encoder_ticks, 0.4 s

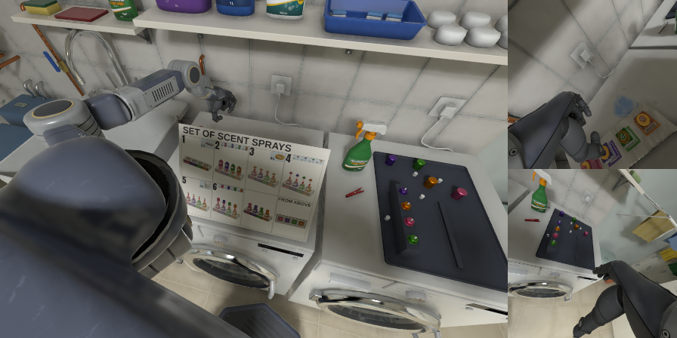R joints 96 49 -58 131 61 -101 10, 344 -341 255, 0 0 -100, 100 0 0, 96, tips 15 -12 123, 21 106 124, 4 106 125, -13 107 122, -28 104 102. L joints 80 82 -93 68 91 -47 -13, 525 534 163, 0 0 -100, -100 -3 0, 19, tips 17 -23 106, 17 -70 108, 6 -44 74, -10 -40 66, -21 -39 60. Torso joints 673. Base. Head 39 52. Camera 91 48 677, 48 39 -79, 63 -78 0
3137,2607,1385,3544,2746,900,2167,96,15,-12,123,21,106,124,4,106,125,-13,107,122,-28,104,102,2955,2979,984,2820,3087,1510,1900,19,17,-23,106,17,-70,108,6,-44,74,-10,-40,66,-21,-39,60,673,0,0,2048,2492,2639

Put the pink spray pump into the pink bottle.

3136,2608,1387,3544,2748,899,2168,96,15,-12,123,21,106,124,4,106,125,-13,107,122,-28,104,102,2887,3037,947,2956,2975,1522,2174,19,17,-23,106,17,-70,108,7,-44,73,-10,-40,66,-21,-40,59,672,0,0,2048,2492,2639
